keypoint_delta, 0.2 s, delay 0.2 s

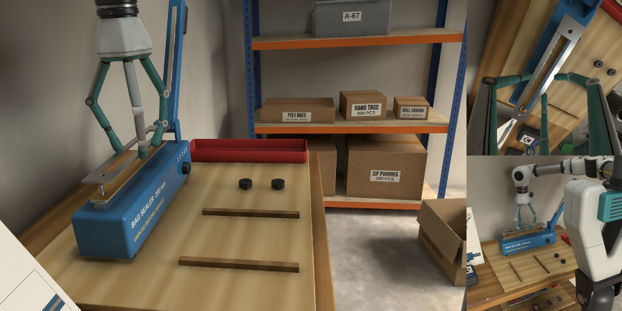R -168 205 588, 1 100 0, 99 -1 -16, 52, tips 0 -37 199, 26 15 199, -27 16 199. Base. Camera 349, -2 36 93, 100 6 0

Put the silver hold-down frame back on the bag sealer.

R496506502512499498483500503t500512498i499493499m502493499 B500500500
